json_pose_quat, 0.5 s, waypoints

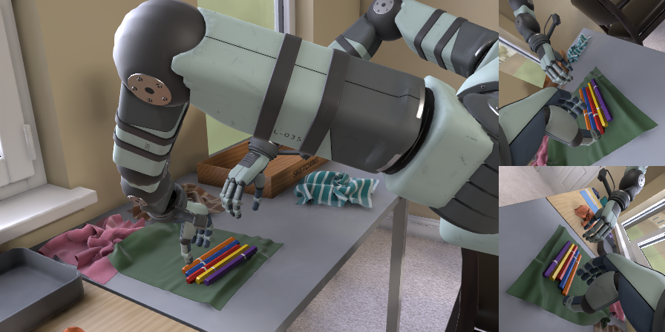R 535 -55 822, 7 6 -100, 18 98 7, 40, tips 12 13 104, 17 66 105, 4 66 105, -11 66 102. L 515 124 821, 5 -6 -100, -20 98 -7, 39, tips 12 -14 105, 18 -65 105, 3 -66 105, -11 -66 102. Base. Camera 13 657 1223, 55 -77 -33, -82 -57 -4
{"right": {"position": [0.535, -0.055, 0.822], "rotation": [0.034, 0.093, 0.995, 0.032], "gripper": 0.040, "thumb": [0.012, 0.013, 0.104], "index": [0.017, 0.066, 0.105], "middle": [0.004, 0.066, 0.105], "ring": [-0.011, 0.066, 0.102]}, "left": {"position": [0.515, 0.124, 0.821], "rotation": [0.023, -0.101, 0.994, -0.034], "gripper": 0.039, "thumb": [0.012, -0.014, 0.105], "index": [0.018, -0.065, 0.105], "middle": [0.003, -0.066, 0.105], "ring": [-0.011, -0.066, 0.102]}, "base": [0.000, 0.000, 0.000]}

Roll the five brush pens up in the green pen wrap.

{"right": {"position": [0.475, -0.062, 0.790], "rotation": [0.007, 0.011, 1.000, 0.017], "gripper": 0.041, "index": [0.017, 0.065, 0.105]}, "left": {"position": [0.452, 0.121, 0.788], "rotation": [-0.003, -0.053, 0.998, -0.020], "thumb": [0.013, -0.013, 0.105], "middle": [0.003, -0.065, 0.105], "ring": [-0.010, -0.066, 0.102]}}
